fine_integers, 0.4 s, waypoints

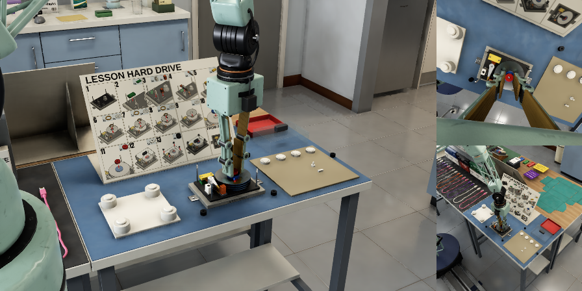R 762 158 67, 0 0 -100, 99 -16 0, 23. Base. Camera -110 -517 665, 69 57 -44, 64 -77 0
76204,15762,6716,-23931,-20323,73,2319,0,0,0

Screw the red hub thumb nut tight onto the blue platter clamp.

76198,15789,6727,-28708,-12860,40,1432,-3,0,-4
